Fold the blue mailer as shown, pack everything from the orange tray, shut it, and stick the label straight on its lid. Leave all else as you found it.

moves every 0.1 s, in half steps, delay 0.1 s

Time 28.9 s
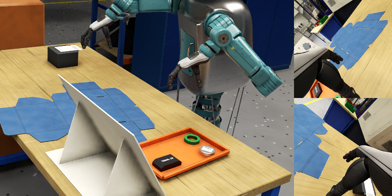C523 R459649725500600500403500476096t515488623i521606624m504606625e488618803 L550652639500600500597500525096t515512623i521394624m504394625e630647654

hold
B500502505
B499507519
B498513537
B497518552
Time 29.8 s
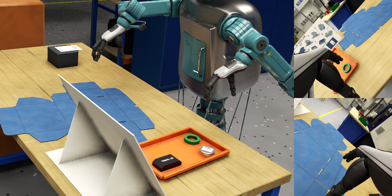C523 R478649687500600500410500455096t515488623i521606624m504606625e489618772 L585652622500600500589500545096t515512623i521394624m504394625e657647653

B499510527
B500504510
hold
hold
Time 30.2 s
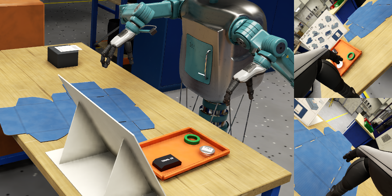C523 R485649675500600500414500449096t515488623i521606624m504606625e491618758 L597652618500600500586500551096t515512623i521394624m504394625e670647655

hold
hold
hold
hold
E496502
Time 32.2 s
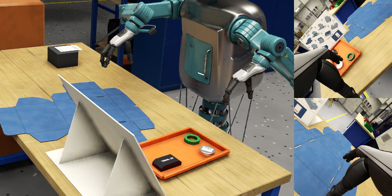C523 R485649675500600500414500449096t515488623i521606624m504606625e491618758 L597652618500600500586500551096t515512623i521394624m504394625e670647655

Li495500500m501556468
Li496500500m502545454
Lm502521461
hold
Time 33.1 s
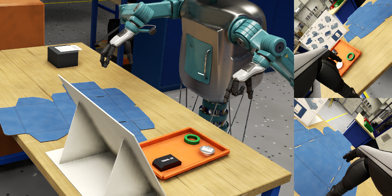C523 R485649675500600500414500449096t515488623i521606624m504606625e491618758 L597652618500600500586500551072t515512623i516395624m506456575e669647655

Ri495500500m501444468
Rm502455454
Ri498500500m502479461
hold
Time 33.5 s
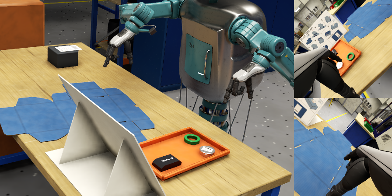C523 R485649675500600500414500449072t515488623i516604624m505545586e491618758 L597652618500600500586500551072t515512623i516395624m506456575e669647655

hold
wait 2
R503502497499500499500
R507504493496498496500
R512506484493496490500
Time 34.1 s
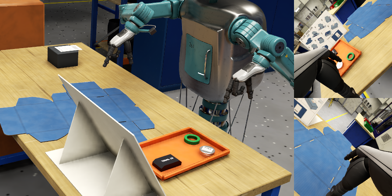C523 R485649675500600500414500449072t515488623i515606624m506544575e491618758 L597652618500600500586500551072t515512623i516395624m506456575e670647655

R517510478487496485500e499506501
R523512472484496479500e499506504
R530510468481494477500e499510504
R537508460475494471500e500516503
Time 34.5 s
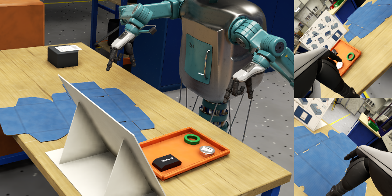C523 R489651671510599492415504447072t515488623i515606624m506544575e491619758 L597652618500600500586500551072t515512623i516395624m506456575e669647655

R541508456472496466500e499518504
R543502453469496460500e499520504
R548494451466498455500e500522506
R549484450460500449500e499526507
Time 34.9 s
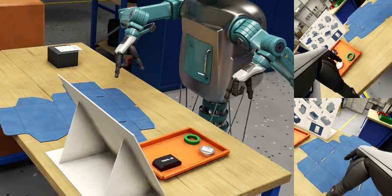C523 R498652661534591474419513442072t515488623i515606624m506544575e491623759 L597652618500600500586500551072t515512623i516395624m506456575e669647655

R547472448458502445500e500526508
R540462450455504440500e500530508
R529446453453508435500e502530510
R515436460452514428500e502532510
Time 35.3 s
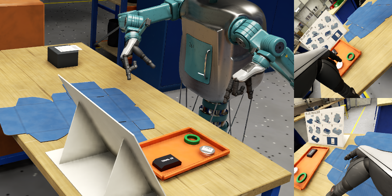C523 R510644648566554448428528437072t515488623i515606624m506544575e492629760 L597652618500600500586500551072t515512623i516395624m506456575e669647655

R497428468450516424500e503532511
R474424476449520423500e503534511
R448422485447526422500e506536511
R423426498447530419500e506536511
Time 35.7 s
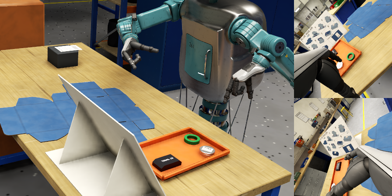C523 R510629642573502432437540433072t515488623i515606624m506544575e492634762 L597652618500600500586500551072t515512623i516395624m506456575e669647655

R400434514446534417500e508536512
R377450531447538416500e508536512
R359470547445540415500e510536512
R340498565445546415500e512534511
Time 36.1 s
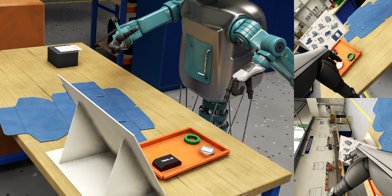C523 R489613644538440430448548430072t515488623i515606624m506544575e493641765 L597652618500600500586500551072t515512623i516395624m506456575e669647655

R337518586444550416500e512532511
R332544606445554412500e510530509
R332570623441556408500e509526508
R337596638432560400500e509518502
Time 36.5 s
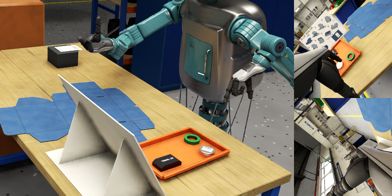C523 R452615662470414458453551428072t515488623i515606624m506544575e495648767 L597652618500600500586500551072t515512623i516395624m506456575e670647655

R356616645423560394500e508508497
R388622633416556396500e504498493
R425616608414552402500e501490487
R458604575413546412500e498482485
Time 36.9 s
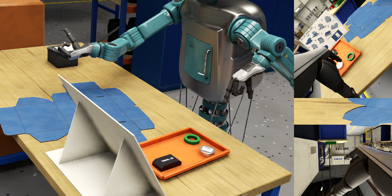C523 R420639693414454521458544421072t515488623i515606624m506544575e496650768 L597652618500600500586500551072t515512623i516395624m506456575e669647655

R485588546415542421500e496476483
R504570522418540427500e495472482
R517558502424538432500e495472482
R526544486429536438500e496474483
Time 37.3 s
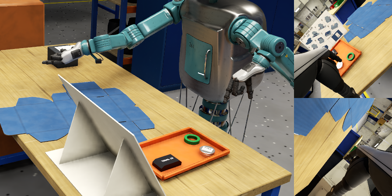C523 R416661706421531553450519415072t515488623i515606624m506544575e496646765 L597652618500600500586500551072t515512623i516395624m506456575e670647655

R534532477435534443500e497476486
R536520473441532449500e497476489
R538512470450528454500e498478490
R538504470457526458500e498482490
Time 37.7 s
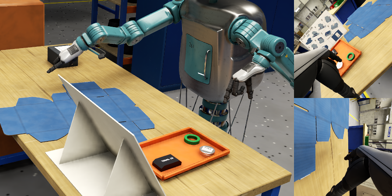C523 R424670702457580542434504425072t515488623i515606624m506544575e495641761 L597652618500600500586500551072t515512623i516395624m506456575e669647655

R533502473466522463500e498486493
R527498476472518469500e498486493
R523496481478514477500e498490496
R518494487484510482500e500492497
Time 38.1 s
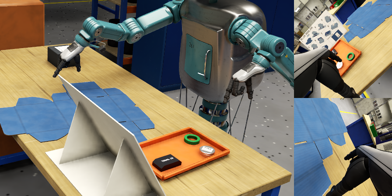C523 R432672695487597523424505435072t515488623i515606624m506544575e495637760 L597652618500600500586500551072t515512623i516395624m506456575e669647655

R511498491491506489500e499496499
hold
hold
R500498500500500500500
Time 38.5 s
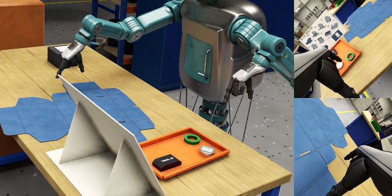C523 R435671693497599515421507439072t515488623i515606624m506544575e495636759 L597652618500600500586500551072t515512623i516395624m506456575e669647655

hold
R500500500
hold
L499502499
L496506496501500501500e493508499
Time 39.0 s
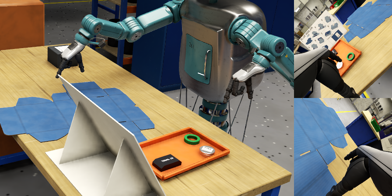C523 R435671693497599515421507439072t515488623i515606624m506544575e495636759 L597652618500600500586500551072t515512623i516395624m506456575e669647655

L493512490503500503500e486518498
L488518486506500503500e481520494
L482524484507500504500e474526493
L475530483507500504500e467532491
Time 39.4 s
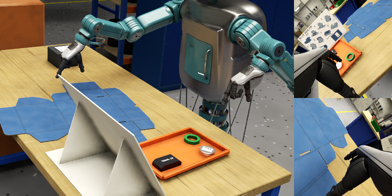C523 R435671693497599515421507439072t515488623i515606624m506544575e495636759 L595655616498600503586500551072t515512623i516395624m506456575e667650654

L467534483509502505500e458538489
L457538482510504504500e448540485
L447540481509506502500e440540483
L437542486509510502500e434536480
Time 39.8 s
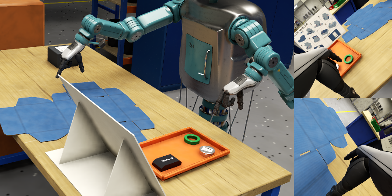C523 R435671693497599516421507439072t515488623i515606624m506544575e495636759 L587662613496599510587499549072t515512623i516395624m506456575e659657652

L427540490507512501500e425534478
L416536494506514500500e418528477
L408530497503518497500e413520474
L404526501500520494500e410514474
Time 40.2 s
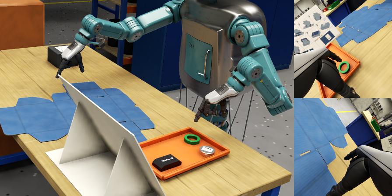C523 R435671693497599516421507439072t515488623i515606624m506544575e495636759 L571670611497599515591496541072t515512623i516395624m506456575e643664647

L400518506498522493500e407506474
L400508508494522492500e408496476
L406500511490522491500e411488478
L411494511487522491500e416482479
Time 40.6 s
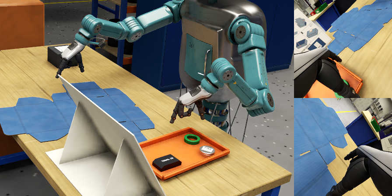C523 R435671693497599515421507439072t515488623i515606624m506544575e495636759 L549674612507599512597490524072t515512623i516395624m506456575e619664640

L417488511485520489500e423476481
L427482509485518489500e430472482
L437480507484516491500
L446480505484514491500
